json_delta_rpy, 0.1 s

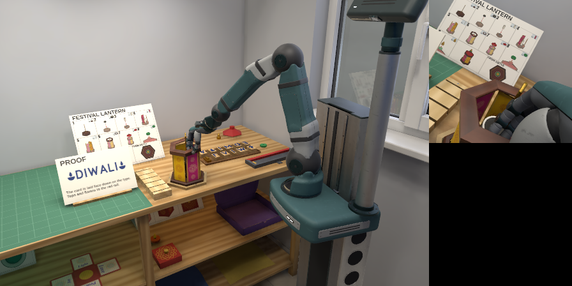R 359 -406 171, 30 1 -95, 23 -97 6, 18, tips 14 28 124, 21 61 126, 4 61 125. Base. Camera 637 910 729, -26 -89 -37, -96 28 -1

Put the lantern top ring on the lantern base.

{"arm": {"position": {"x": 0.0, "y": 0.0, "z": -0.8}, "grip": 0.04}}
